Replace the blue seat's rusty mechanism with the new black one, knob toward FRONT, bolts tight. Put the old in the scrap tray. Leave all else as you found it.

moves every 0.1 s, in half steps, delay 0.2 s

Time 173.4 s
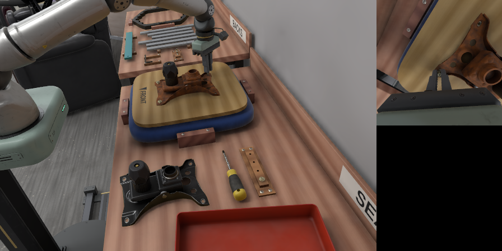C536 R505628520500600500435500424009e447538459

R517472423500518500500e505460441
R522492404500518500500
R524504400500520500500
R522506400500520502500
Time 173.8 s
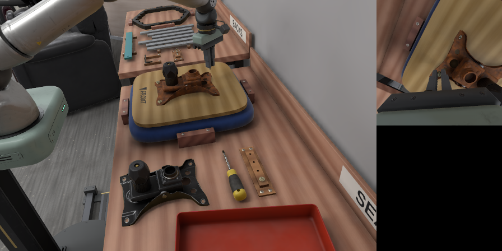C536 R508623505500600500427500431009e447530448

R522508400500520502500
R524508400500520500500
R522508400500518500500
R522506400500518500500
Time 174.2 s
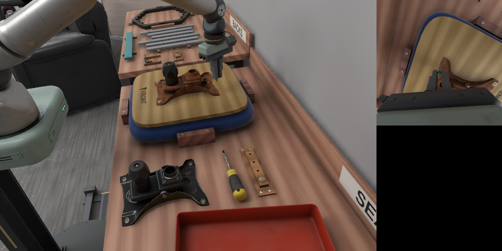C536 R513625483500600500417500444009e448526436

R524508400500520500500
R524508400500520500500
R522508402500520500500
R522508402498520500500
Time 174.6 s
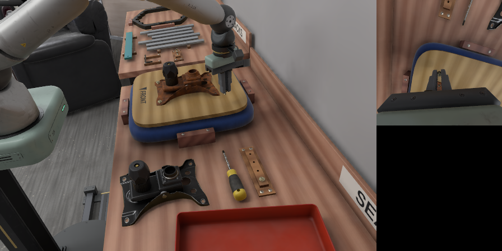C536 R518626461500600500410500456009e448524424

R524508400498520500500
R524508400500518498500
R524506400500518498500
R522508400500520500500
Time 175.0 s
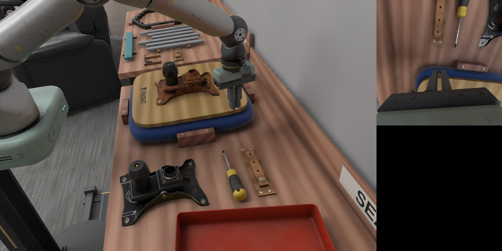C536 R524628436500600500404500472009e448526414

R522508402500520500500
R524508400500518500500
R522512402500518500500
R519530412500520500500
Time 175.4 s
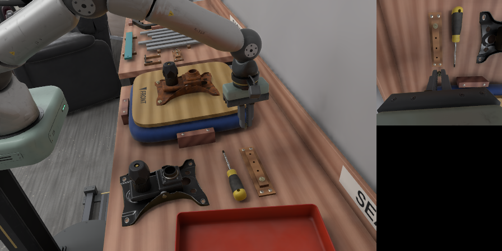C536 R528630417500600500401500485009e448530405

R518544427500518498500
R511556452500514500500
R505560477500512500500
R503552493
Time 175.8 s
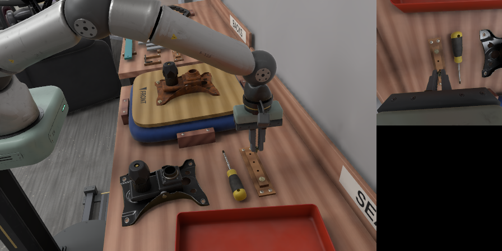C536 R532638401500600501400500498009e451540399

R502538498
R500520500
hold
hold
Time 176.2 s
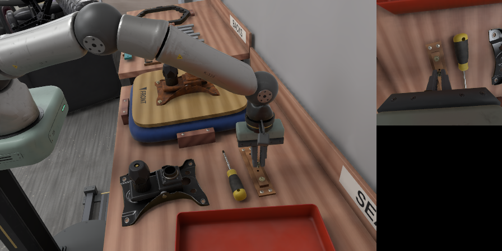C536 R532647400500600500400500501009e452545398

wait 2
R500502500
R500506500
R500508500
R500508500
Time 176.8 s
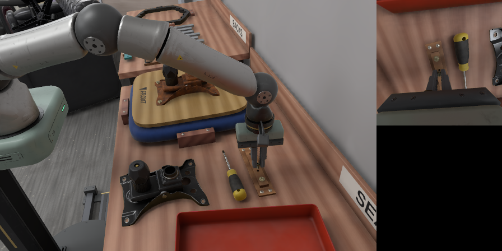C536 R532648400500600500400500501009e452546399

R500510500
R500510500
R500510500
R500508500
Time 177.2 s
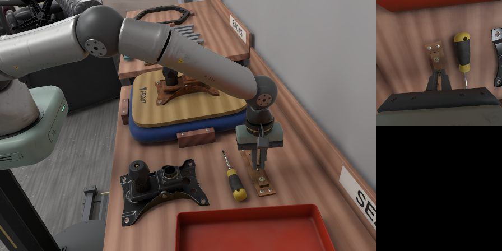C536 R532650400500600500400500501009e453547399

R500508500
R500506500
R500506500
hold
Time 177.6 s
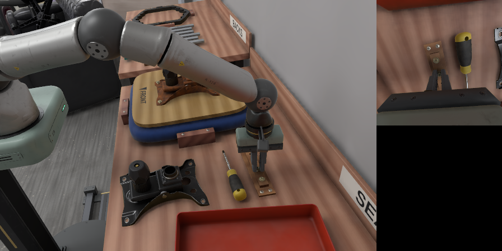C536 R532651400500600500400500501009e453548399

hold
R500500500500500500513
hold
hold
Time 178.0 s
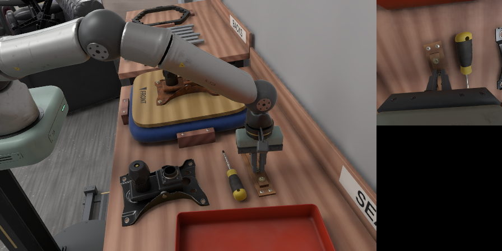C536 R532652400500600500400500501022e453548399

hold
R500484500
R500454500
R497426505
R490408514
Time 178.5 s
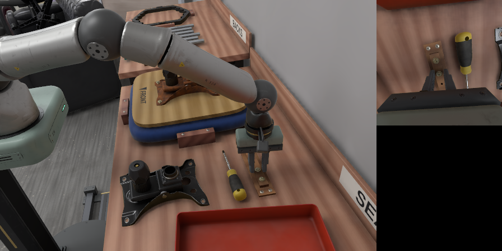C536 R532649400500600500400500501022e452545399

R480406531e473426506
R465418552e468420513
R453438567e467422521
R447456579
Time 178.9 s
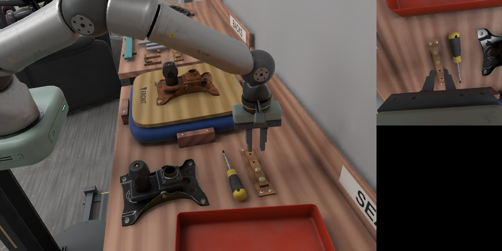C536 R529630405501600500400501501022e446529400

R442472585
R440478588
R440480588
R440480590
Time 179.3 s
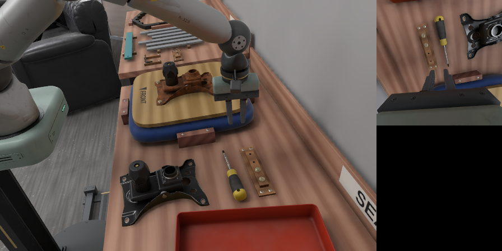C536 R517621422501600500400501501022e439514407

R440480588
R442480585
R442480587
R440480588
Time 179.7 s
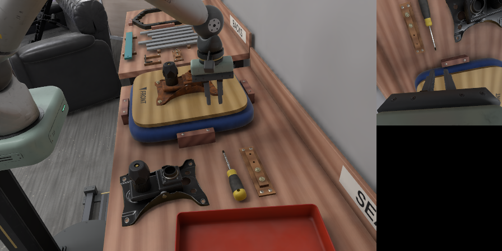C536 R503616442501600500400501501022e433505417

R440480588
R442480587
R440480588
R440480588
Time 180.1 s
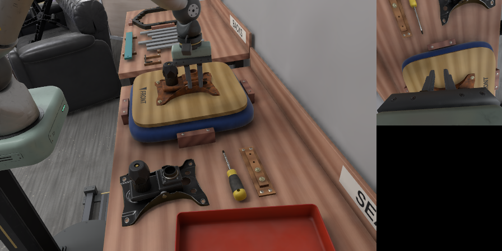C536 R490612461500600500400500501022e427498426

R442480587
R442480585
R440480588
R438482588
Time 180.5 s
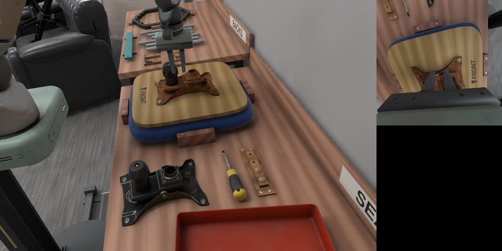C536 R476607483500600500400500501022e421494435

R440490588
R440506588
R447530581
R455558567
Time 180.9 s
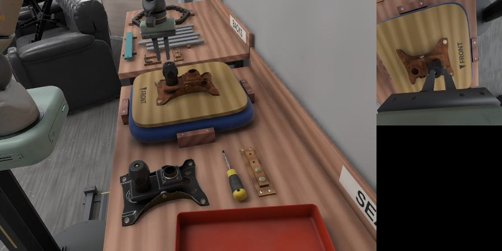C536 R462605503500600500400500501022e417493445

R468578547
R482588527
R492584511
R497572505
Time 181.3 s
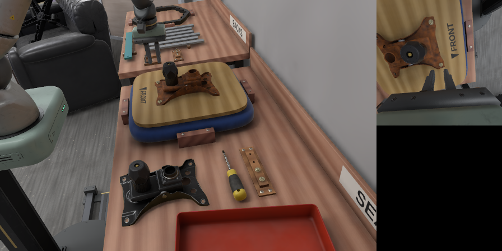C536 R455618513500600500400500501022e422501456

R500556500
R500540500
R500524500
R500510500
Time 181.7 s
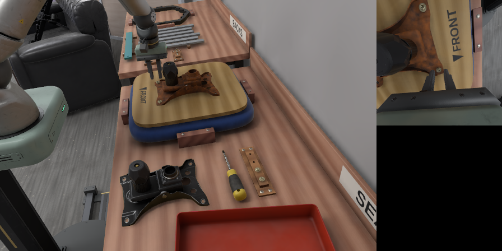C536 R455633514500600500400500501022e426508461

hold
hold
hold
R500500500
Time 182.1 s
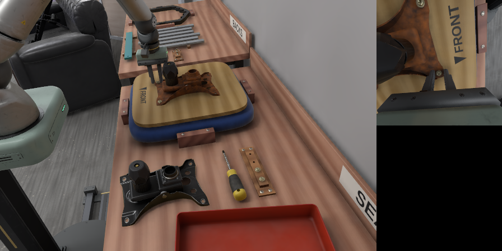C536 R455635514500600500400500501022e427508462

hold
hold
R500500500500500500478
hold
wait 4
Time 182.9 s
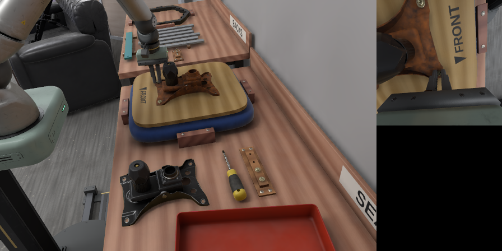C536 R455635514500600500400500501009e426508462

R498496500
R498494500
R498494500
R500492500
R500488500
R500482500
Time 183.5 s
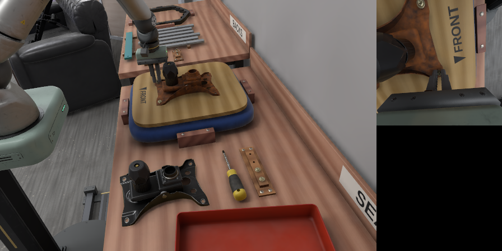C536 R454634514500600500400500501009e426508461

R500462500
R502438500
R502418498
R505404493
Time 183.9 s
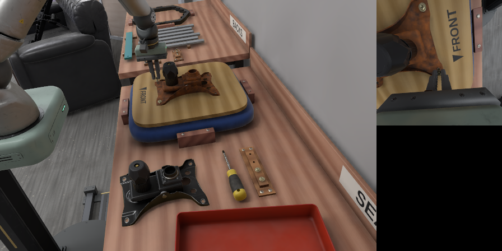C536 R455625514500600500400500501009e423503458

R514402482
R524410468
R537430448
R551456432e499484450
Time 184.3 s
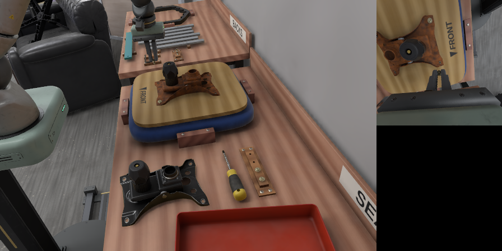C536 R457605510500600500400500501009e416494449

R559486421
R561510418
R559528419
R559536421
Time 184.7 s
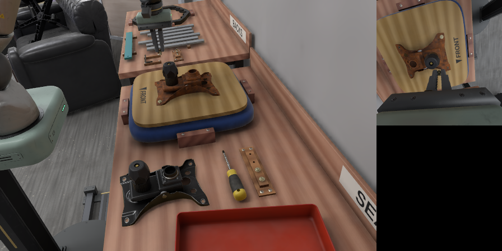C536 R468599496500600500400500501009e417492439

R557538423
R557540423
R557540423
R557540421
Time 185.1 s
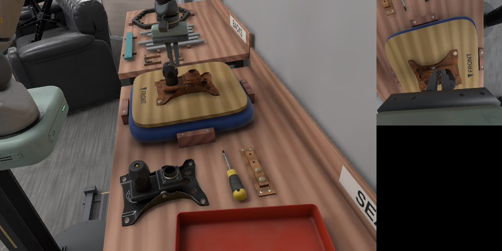C536 R481607478500600500400500501009e424496432

R555538421
R557540423
R557540423
R557540421
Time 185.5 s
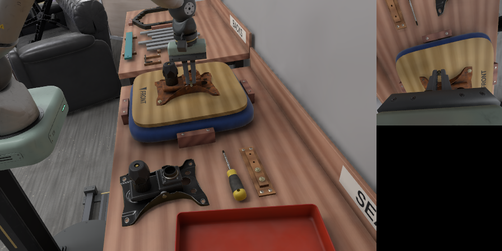C536 R493616461500600500400500501009e432503424

R555538421
R557538423
R558538425
R557540423
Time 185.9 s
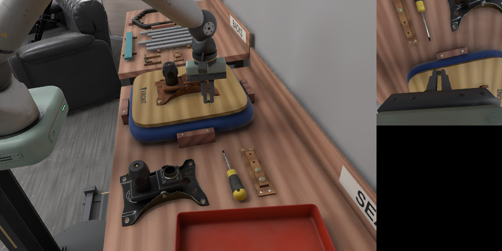C536 R506625443500600500400500501009e440513416

R557540421
R555540423
R554538425
R552536428
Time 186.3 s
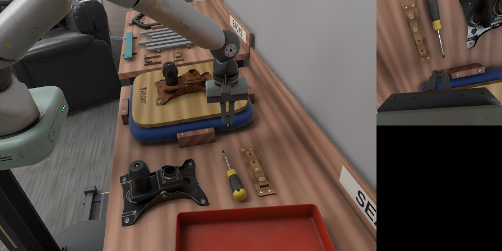C536 R518633426500600500400500501009e447525408

R544536441
R534536455
R520534473
R510532488
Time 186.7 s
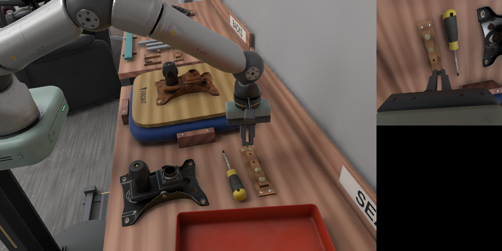C536 R529642412500600501400500501009e451539403

R504520497
hold
hold
hold
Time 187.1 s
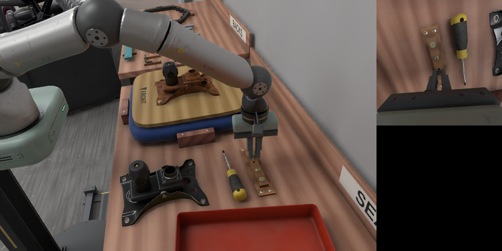C536 R531647409500600500400500501009e453543402

R500500500
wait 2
R500502500
R500506500
R500508500
R500510500
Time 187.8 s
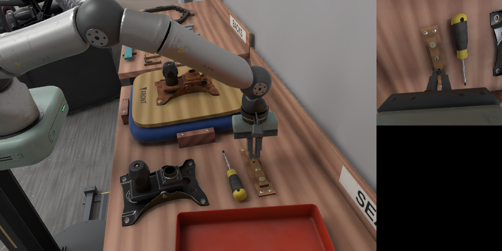C536 R531647409500600500400500501009e453543402

R500510500
R500510500
R500508500
R500508500
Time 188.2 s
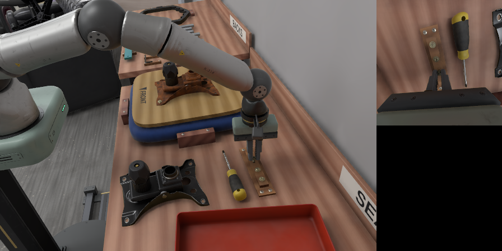C536 R531650409500600500400500501009e453545403

R500508500
R502508500
hold
R500502500
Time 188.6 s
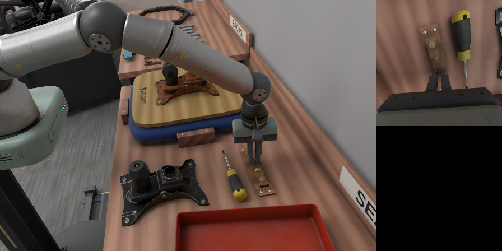C536 R531651409500600500400500501009e454546403

hold
hold
R500502500500500500513
hold
R500500500
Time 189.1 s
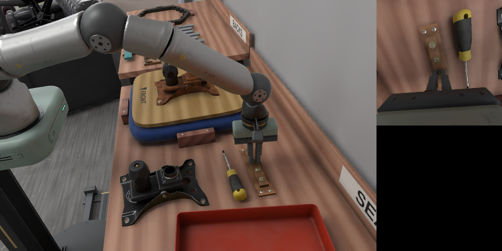C536 R531652409500600500400500501022e454546403

hold
R496484503
R491458507500498500500
R473446524500496500500
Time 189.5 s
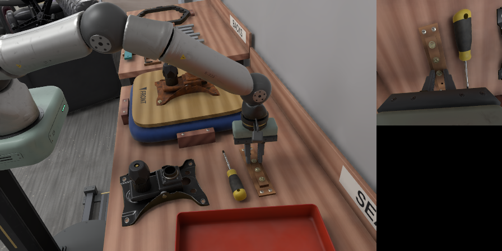C536 R530651409500600500400500501022e453545403

R449456550500494500500
R433466566500492500500
R427468569500492502500
R427470569500494502500e469436523
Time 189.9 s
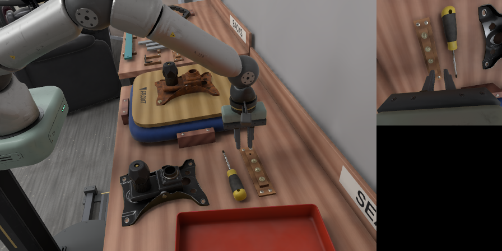C536 R519640421501600500400501495022e448529405

R428472571500492500500e469440525
R426470572500492500500
R427470569500492502500
R427472569500492502500
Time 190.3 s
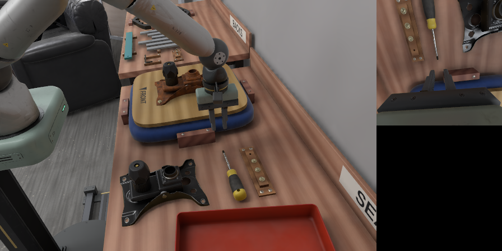C536 R504634434501600500400501491022e441515411

R427472569500492502500
R428470571500492500500
R428470571500492500500
R426470572500492502500
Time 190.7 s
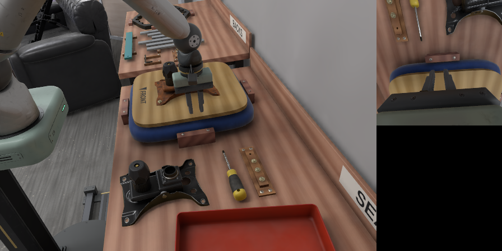C536 R486627452501600500401501484022e433504419

R427472569500492502500
R427474569500492500500
R425476570500492500500
R433496564500494502500
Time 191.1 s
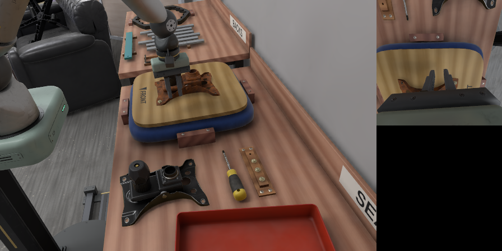C536 R470621468501600500403501478022e424496427

R445530553500494502500
R465554535500494502500
R484560516500496500500
R497552505
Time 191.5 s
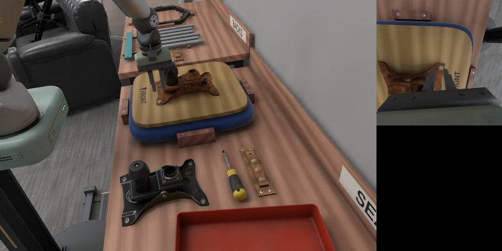C536 R460628478500600500404500473022e423496436

R498540502
R500524500
hold
hold
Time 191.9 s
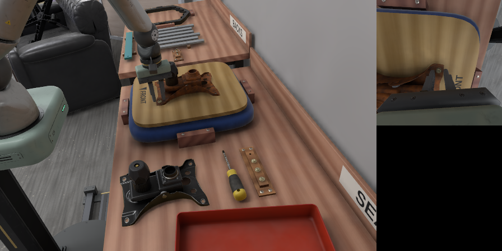C536 R459635478500600500404500473022e428501440

R500500500
hold
hold
R500500500500500500478
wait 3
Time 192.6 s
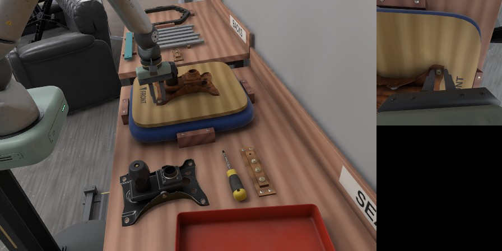C536 R460635478500600500404500473009e428501440

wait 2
R500496500
R500494500
R500494500
R500492500
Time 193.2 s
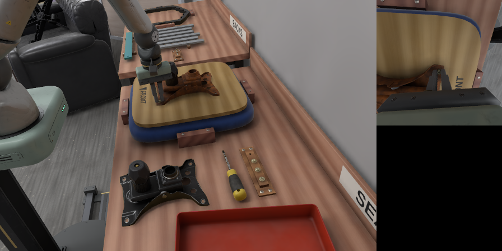C536 R460635478500600500404500473009e428501439

R500488500
R500482498
R503464495
R511446490500502500500
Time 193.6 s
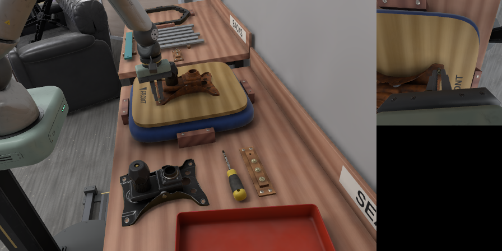C536 R460632478500600500404500473009e426499438

R538454470500504500500
R563476448500504502500
R578496436500504502500
R579506434500506500500
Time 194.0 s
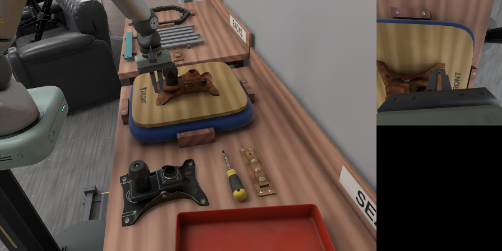C536 R465623473500600500403500475009e424496431

R579512434500506498500
R579512434500504498500
R581510434500504500500
R581510434500506500500
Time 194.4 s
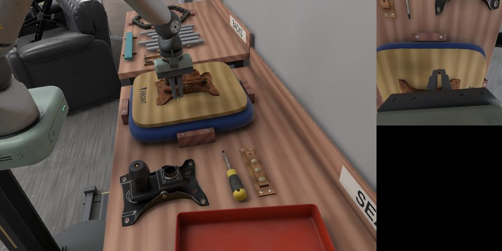C536 R485625457500600500402500479009e431502422

R579512432500506498500
R579510434500506498500
R579510434
R579512434500504500500
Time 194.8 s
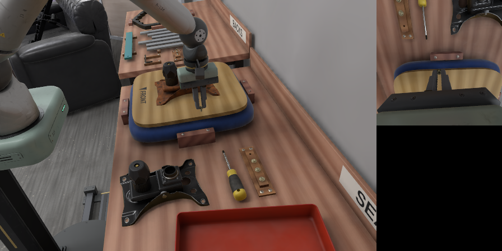C536 R500627443500600500402500483009e438511414

R579512434500506500500
R580516436500506498500
R570530441500506498500
R559546449
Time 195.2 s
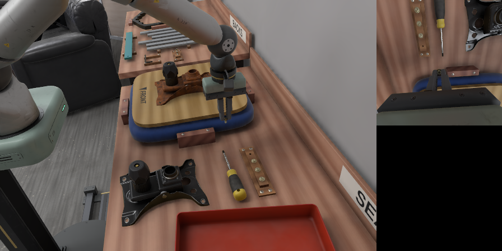C536 R518630429499600500401499486009e446524408

R540558468498504500500
R520560485
R506552497500502498500
R502540498
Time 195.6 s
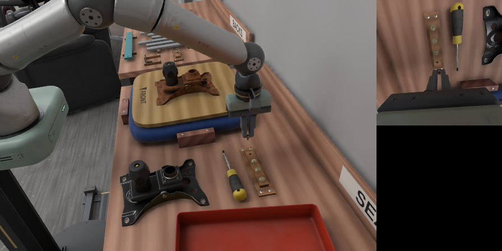C536 R529640419499600500401499490009e452538407

R500520500
R500506502
hold
hold
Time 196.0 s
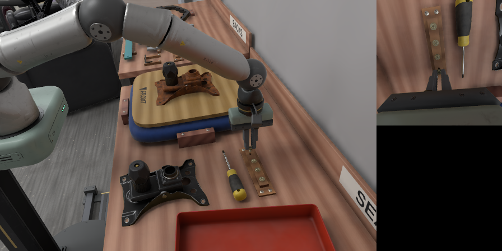C536 R529647419500600500400500490009e453541407

hold
R500502500
R500506500
R500508500
R500508500
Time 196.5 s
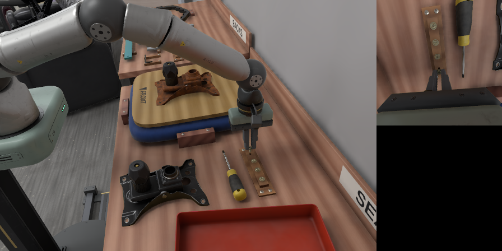C536 R529648419500600500400500490009e453542407

R500508500
R500510500
R500510500
R500508500
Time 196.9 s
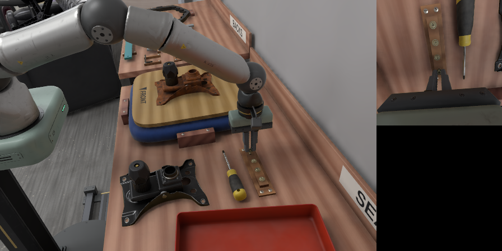C536 R529650419500600500400500490009e454543407

R500508500
R500508500
hold
R500502500
